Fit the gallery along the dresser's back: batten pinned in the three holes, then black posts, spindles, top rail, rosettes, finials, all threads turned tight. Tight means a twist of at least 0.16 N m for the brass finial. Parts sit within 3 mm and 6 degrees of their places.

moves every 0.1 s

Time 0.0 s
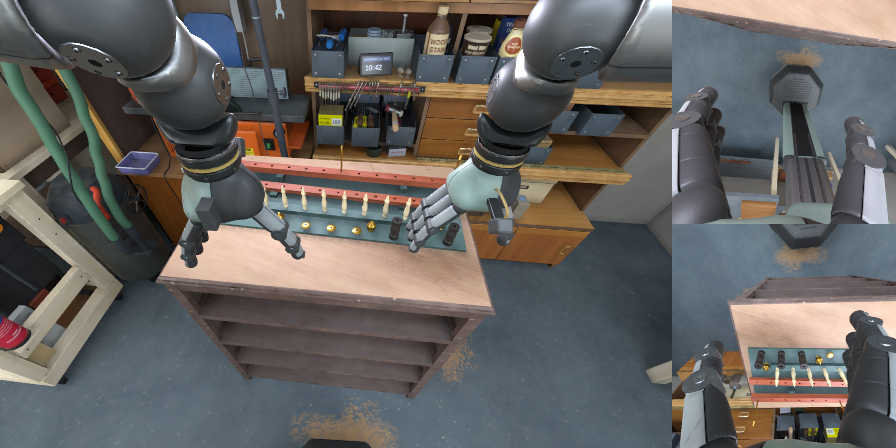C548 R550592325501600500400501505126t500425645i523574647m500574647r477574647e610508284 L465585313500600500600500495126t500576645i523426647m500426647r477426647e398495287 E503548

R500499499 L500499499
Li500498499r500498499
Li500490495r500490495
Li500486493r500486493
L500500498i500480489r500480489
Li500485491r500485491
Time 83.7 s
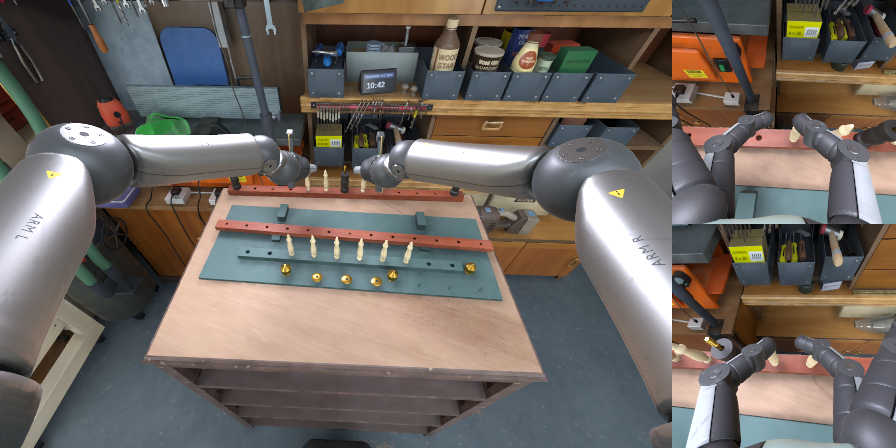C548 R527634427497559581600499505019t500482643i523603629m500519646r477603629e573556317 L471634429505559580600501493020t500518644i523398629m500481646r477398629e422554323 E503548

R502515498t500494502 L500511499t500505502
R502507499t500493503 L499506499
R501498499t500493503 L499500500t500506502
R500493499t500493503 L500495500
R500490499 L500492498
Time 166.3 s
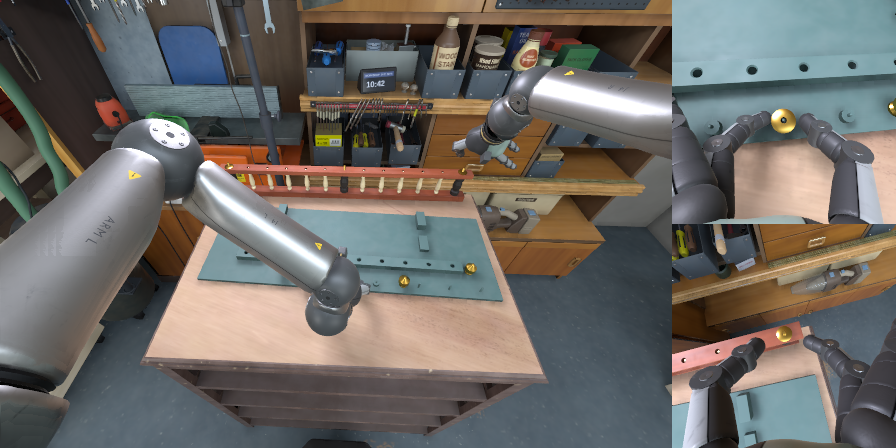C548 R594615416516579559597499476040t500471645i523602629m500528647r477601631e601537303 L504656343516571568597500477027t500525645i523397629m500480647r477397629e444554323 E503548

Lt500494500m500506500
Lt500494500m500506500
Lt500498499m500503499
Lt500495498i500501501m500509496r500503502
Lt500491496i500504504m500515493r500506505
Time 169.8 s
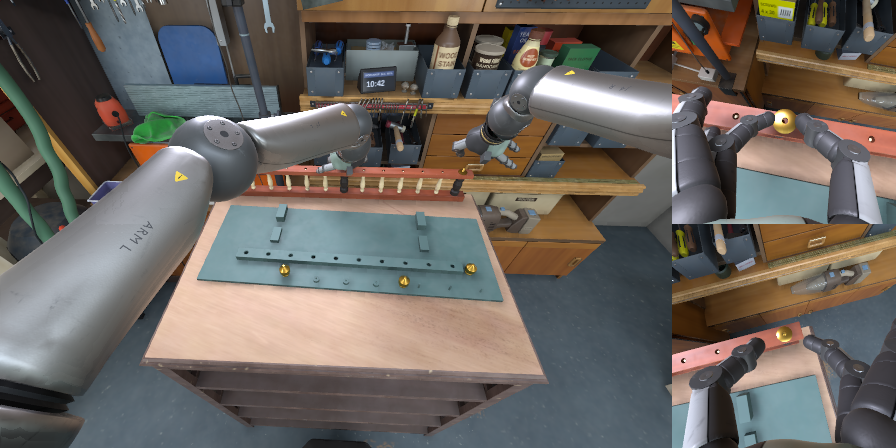C548 R593615416516579559597499476040t500471645i523602629m500528647r477601631e601537303 L505628426496571570600500506020t500521645i523422645m500483646r477422645e462551320 E503548

L498500499500500500500t500493497i500501501m500512496
Lt500496499i500500501m500507498
Li500498499r500497499
L498500498i500496498r500495498
L497502498500500502500t500495498r500495498
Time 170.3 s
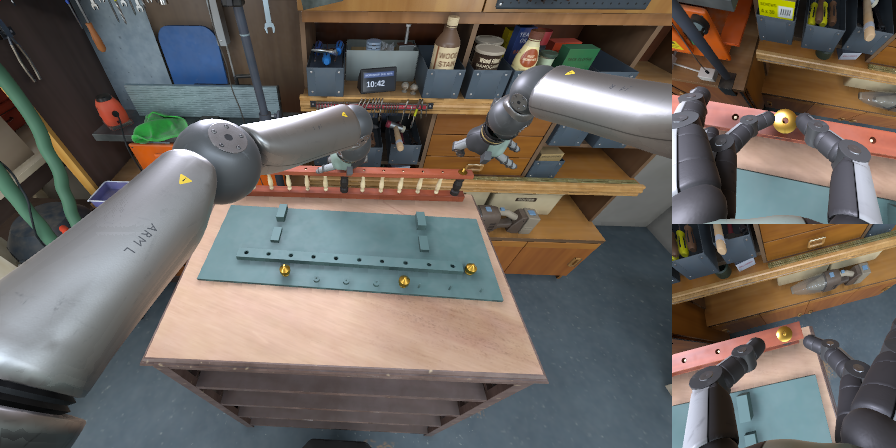C548 R594615416516579559597499476040t500471645i523602629m500528647r477601631e601537303 L505628426496572570600500506021t500522645i523419644m500483647r477419644e463552320 E503548

L496503497i500496498
L498502497
L498501498500500500500
L498502497
L498502497
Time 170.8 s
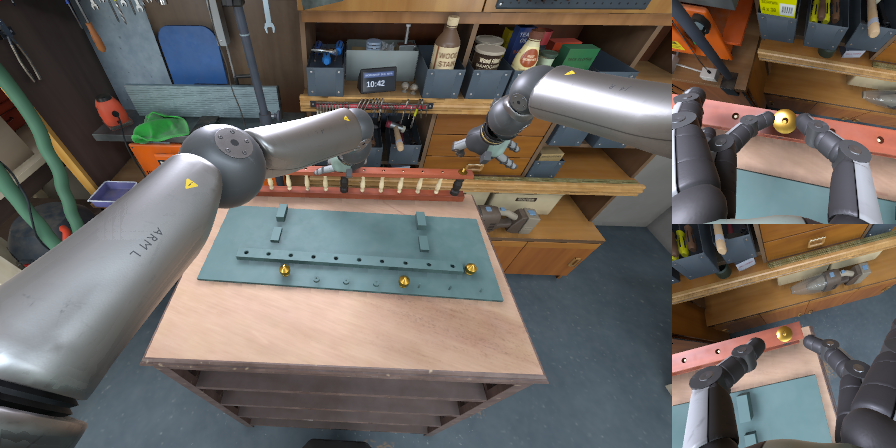C548 R593615416516579559597499476040t500471645i523602629m500528647r477601631e601537303 L505630426494572570600502506021t500522645i523416643m500483647r477417643e465553320 E503548

L498502498
L498502498
hold
hold
hold
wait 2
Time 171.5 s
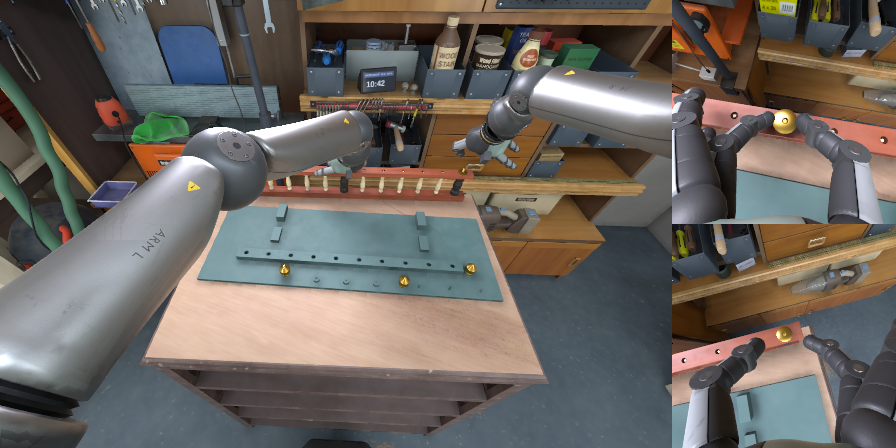C548 R593615416516579559597499476040t500471645i523602629m500528647r477601631e601537303 L505631426494572570600502506021t500522645i523416643m500483647r477417643e465554319 E503548

L497498497
hold
hold
hold
Lt500497499m500504499
Lt500499500m500501500
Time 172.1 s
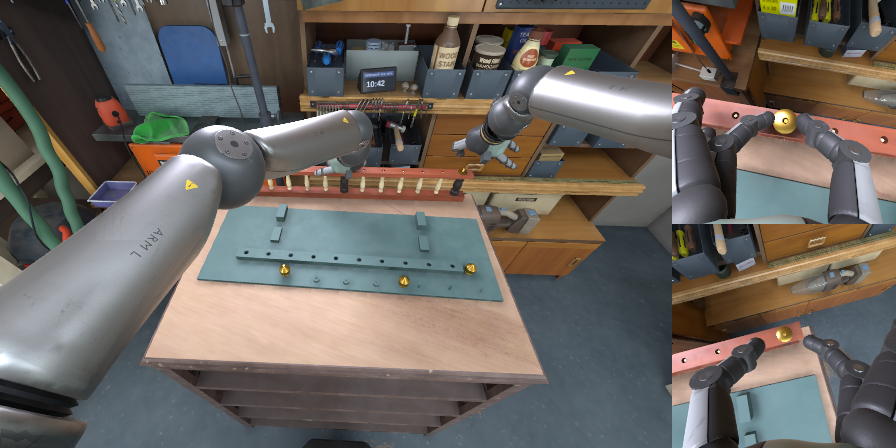C548 R593615416516579559597499476040t500471645i523602629m500528647r477601631e601537303 L504631426494572570600502506021t500522645i523416643m500483647r477417643e464554320 E503548

Lt500501500m500499500
hold
Lt500501500m500499500
Lt500501500m500499500
Lt500505500m500496500
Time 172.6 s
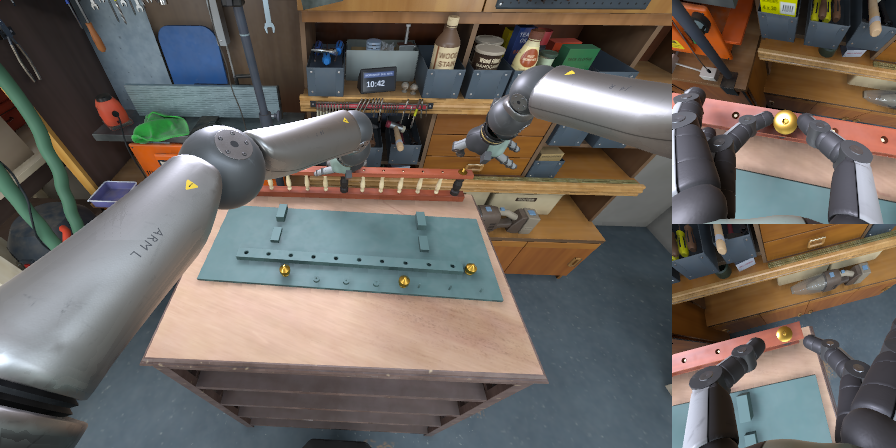C548 R593615416516579559597499476040t500471645i523602629m500528647r477601631e601537303 L504631426494572570600502506025t500523645i523416643m500481647r477417643e464554320 E503548

Lt500508500i500491494m500491500r500490494
Lt500506500i500487491r500487492
Lt500503500i500487491r500485490
Li500491493r500489492
Li500494495
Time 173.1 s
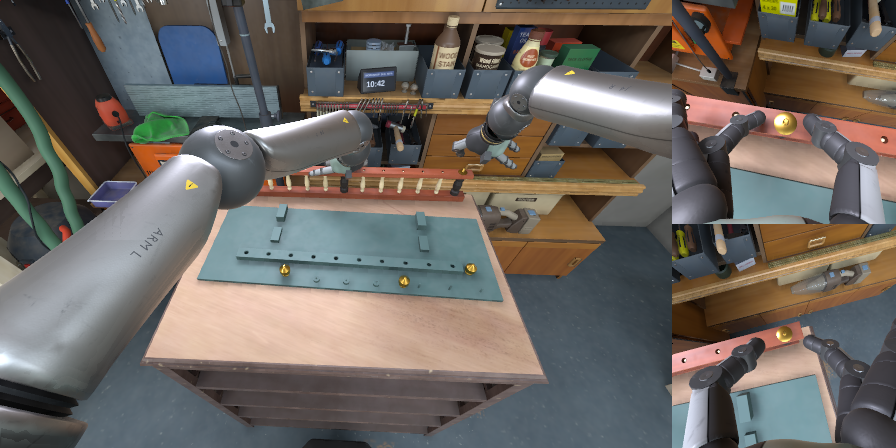C548 R593615416516579559597499476040t500471645i523602629m500528647r477601631e601537303 L504631426494572570600502506040t500530645i523403633m500472647r477401633e464554320 E503548

Li500495496r500497497
L498498497i500497498r500498498
R498500495500502500500 L498495494i500498499r500498498
R496502489500505500500 L499489490i500499499r500496496
R494504481499510500500 L499479484
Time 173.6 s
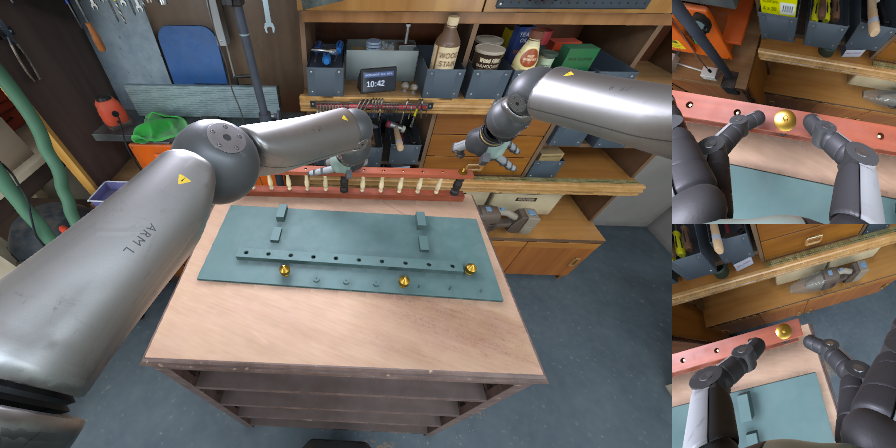C548 R593616414518579559596499473040t500471645i523602629m500528647r477601631e602537302 L505629424495572570600502506040t500530645i523397629m500472647r477400631e462551320 E503548

R492506472499515501500 L498466481
R489508467499518501500 L493467474499500500500i500497497r500498498
R490509465499519501500 L484485463497501500500i500496496
R489511464499519502500 L478501455496502500500i500496496
R489511466499519502500 L475510454495501499500
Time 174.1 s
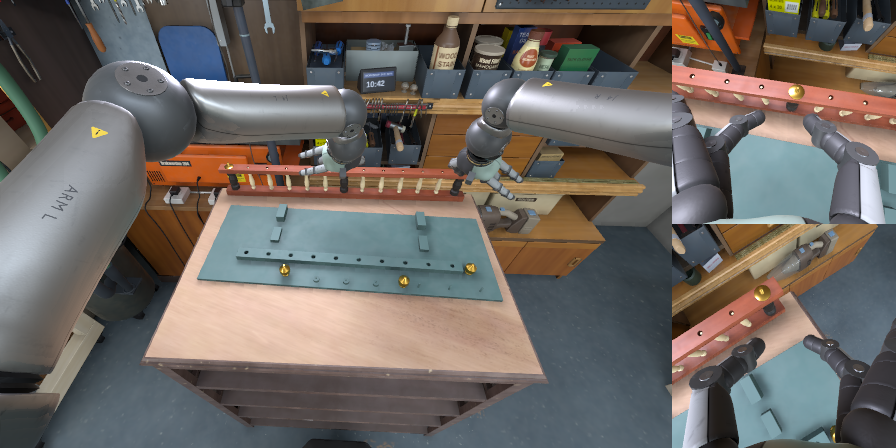C548 R589621397533581549583501444040t500471645i523602629m500528647r477601631e602537303 L500619408496573568600502504040t500530645i523401632m500472647r477400632e445537322 E503548

R490511466498520501500 L474512452495501499500
R490510466499520501500e482501510 L475513452495502500500
R490511465499520501500e479493509 L475513452495502500500
R491510464499520502500e478490509 L474513452495501500500i500496496
R491509465499520502500e478490508 L474513452495501500500
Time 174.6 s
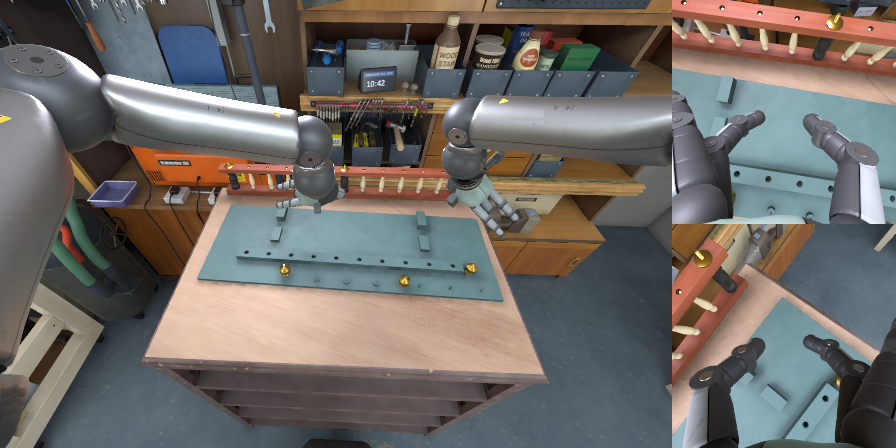C548 R585627378546583533556501417040t500471645i523602629m500528647r477601631e595535306 L487625382498579562600501501040t500530645i523401633m500472647r477401632e426533320 E503548

R491510466498519502500e477492508 L475513453495501500500
R491510466498520501500e475492508 L476514453495502500500i500496496
R491510466499520501500e479493506 L476513454496502500500
R492511465499520502500e479494506 L475513452495501499500
R493514465498520502500e480495505 L475513452495501499500i500496496
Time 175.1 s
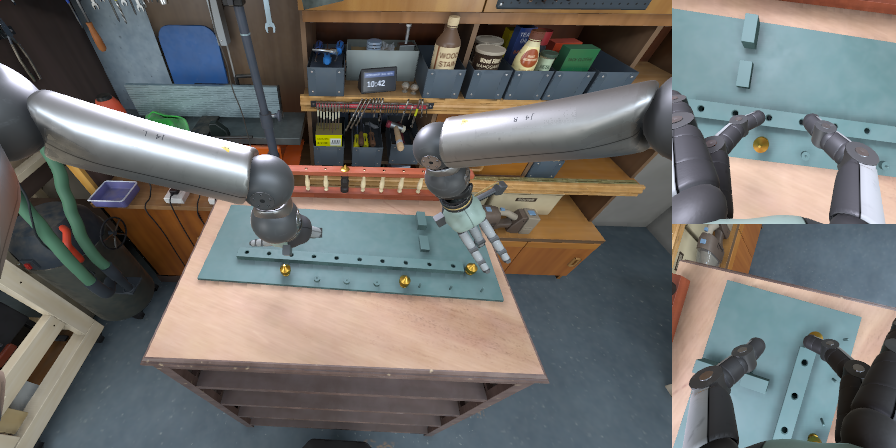C548 R580633360552584513523501403040t500471645i523602629m500528647r477601631e585530309 L474633357501583555600500498040t500530645i523402633m500472647r477401632e411534316 E503548

R496518470499517502500e485502505 L478517458496501500500
R501525479499512501500e494513505 L484526471497501500500
R506527487499507501500 L490530486498501500500
R506522496 L496526497i500496496
R505513499 L500517502
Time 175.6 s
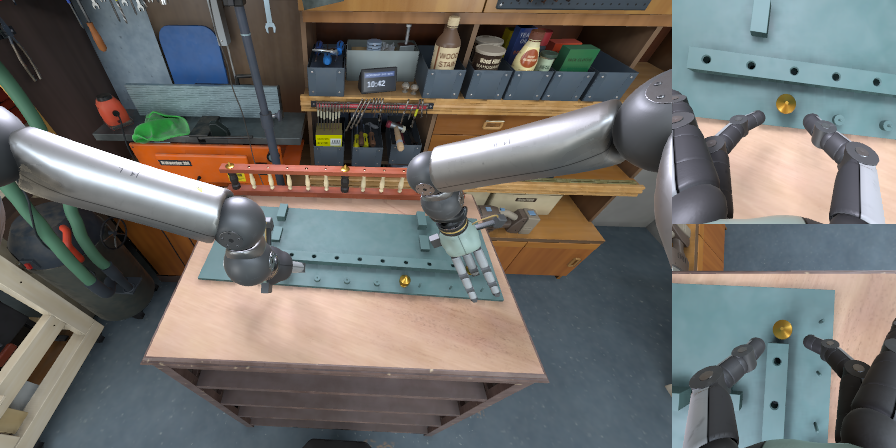C548 R581645350552586501503500400040t500471645i523602629m500528647r477601631e582535312 L466646344502586551600499497040t500530645i523402633m500472647r477401632e403542315 E503548

R502505498 L501506501
hold
Li500496496
hold
hold
